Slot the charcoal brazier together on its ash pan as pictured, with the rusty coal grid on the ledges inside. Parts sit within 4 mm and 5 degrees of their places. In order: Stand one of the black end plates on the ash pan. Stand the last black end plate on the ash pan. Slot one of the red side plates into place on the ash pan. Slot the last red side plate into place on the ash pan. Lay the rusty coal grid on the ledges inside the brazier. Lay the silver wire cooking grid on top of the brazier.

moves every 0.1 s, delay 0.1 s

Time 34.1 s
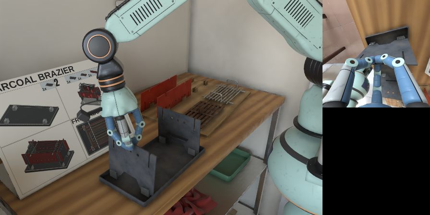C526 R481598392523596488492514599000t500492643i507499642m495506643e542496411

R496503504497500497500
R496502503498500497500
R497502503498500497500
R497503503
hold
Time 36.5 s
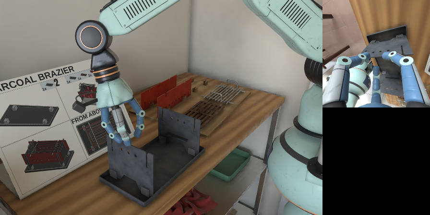C526 R480593395526595483494519598034t500475647i522512647m478513646e541497414

R518494542504511509500t500482500i515509500m485509500
R520496547505513510500
R521497550505514511500
R522497551505514510500
R522498551504513509500
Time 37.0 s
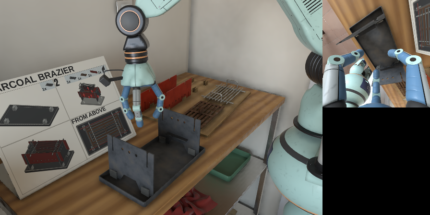C526 R489590418505599487512512598067t500458647i535520647m465521647e558481424

R521499551503514510500
R519500551503514509500
R518500552503515508500
R517501552502515508500
R515501552501515507500
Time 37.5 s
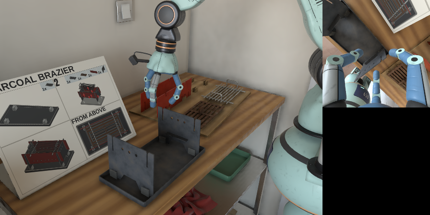C526 R499589446485599494537511592070t500457647i537521647m463522647e573473432

R513502553500516505500
R510503553500517504500
R509505554499517503500
R508506554497517502500
R509506555495517502500
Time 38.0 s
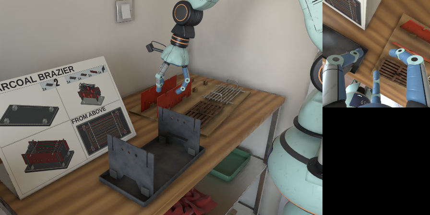C526 R506591476474597499562517577070t500457647i537521647m463522647e578473442

R510507555494516503500
R512509554493515503500
R513510552492514503500
R513509548491512503500
R512508543491510503500
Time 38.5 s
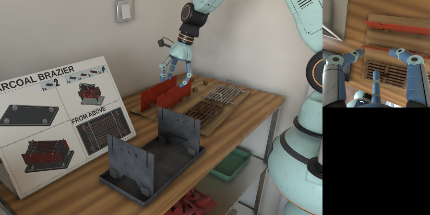C526 R512595505469595494580530552070t500457647i537521647m463522647e576481458

R509506531494508502500
R507505521496505501500
R504502510498502501500
hold
hold
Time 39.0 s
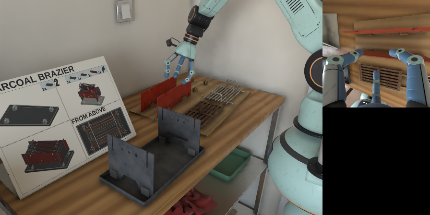C526 R516598520464593488584538538070t500457647i537521647m463522647e577488470

hold
hold
R499507500t500506500i495497500m505497500
R498513501t500510500m509495500
R498516501t500505500m504497500
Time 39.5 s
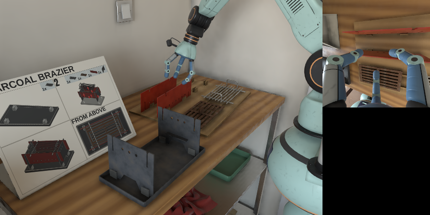C526 R516599520464592488584538538068t500458647i536521647m464521647e577488470

R499517501t500505500i495497500m504497500
R500518500t500503499i496498499m503498499
R500516500t500509498i489494497m511494497
R500515500t500510500i491495500m508495500
R500513500t500502500i496498500m503498500
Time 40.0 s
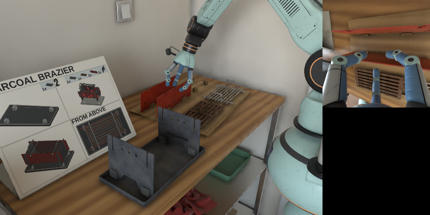C526 R516608521464592488584538538048t500468646i528516646m472516646e574493474

Rt500511497i486492495m513492495
R500502500t500504501i497498501m503499501
Rt500502501i498499501
Rt500500502i501500503m499501503
R500500500t500504500i497498501m502499501
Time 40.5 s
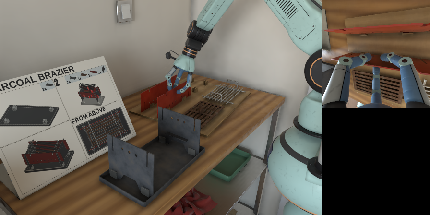C526 R516611521464592488584538538027t500478646i518511646m481511646e573495475

Rm504498500
Rt500505500i495497500m504497500
Rt500504500i495497500m504497500
Rt500504500i495497500m504497500
Rt500504500i495497500m504498500
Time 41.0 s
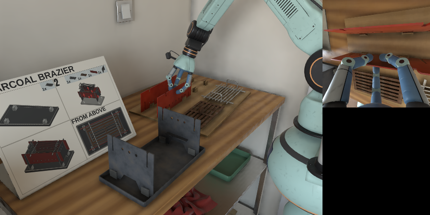C526 R516611521464592488584538538018t500483646i514508647m485509647e573495475

Rt500504500i495497500m505498500
Rt500504500i495497500m505498500
Rt500504500i495497499m505497500
Rt500505500i494497499m500500499
Rt500505500m500500499
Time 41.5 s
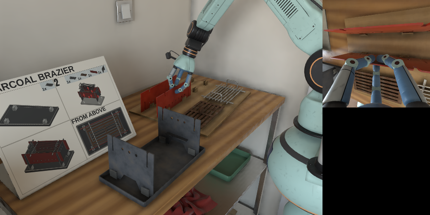C526 R516611521464592488584538538006t500488647i508504647m490506647e573495475

Rt500506500
Rt500504498i493497496m507496497
Rt500513492i482490487m519489489
Rt500521485i472484476m529483479
Rt500524483i470482472m531482474
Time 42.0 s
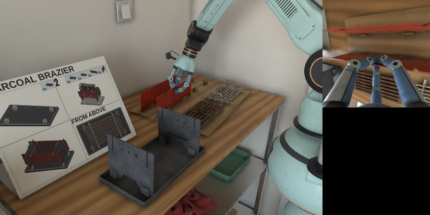C526 R516612521464592488584538538000t500493646i505503647m490506647e573495475

hold
Ri470483473
R500496501
R500490501
R500483500m530482475
R500478500
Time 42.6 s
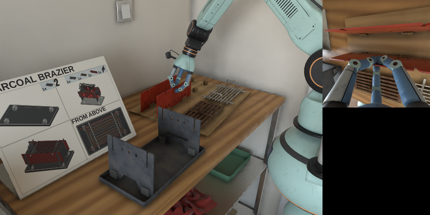C526 R516610521464593488584538538000t500494646i504503646m491506646e574494475

R500476500
R500480500i470482473
R501487500
R501494500
hold
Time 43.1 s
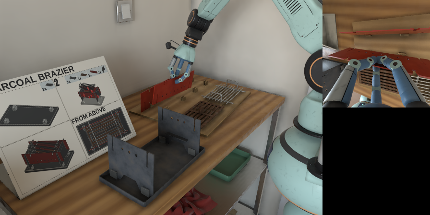C526 R516600521464592488584538538000t500494645i504503646m491505646e576489471

hold
hold
R499495493
R499491484
R498486473500500499500
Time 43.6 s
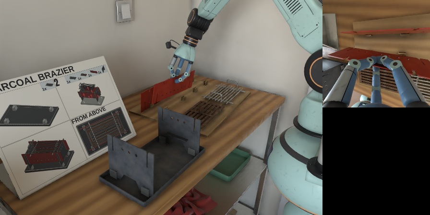C526 R516600520464592488584538538000t500494645i504503646m491505646e576489470

R497482464499500498500
R496479457
R497478454499500499500
R497477453499499498500
R497477453
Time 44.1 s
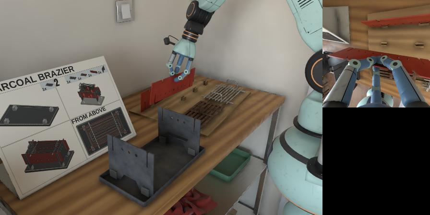C526 R514591500466593488585536538000t500494645i504503646m491505646e579478456

R496477453498499498500
R496477453
R496479453499500498500
R497482451499499498500
R497486451498499498500
